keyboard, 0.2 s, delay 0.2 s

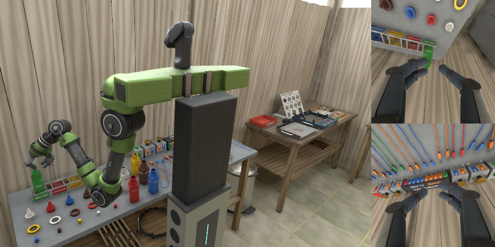R 58 630 1535, -19 90 40, -87 3 -48, 21, tips 0 -20 145, 12 19 147, -12 19 147. L -646 630 942, -36 90 25, -62 -3 -78, 22, tips 0 20 145, 12 -19 147, -12 -19 147. Base. Camera 902, 2 38 93, 100 -5 0

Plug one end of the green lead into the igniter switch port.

R> d8 f12 w13 k1 q1 l1
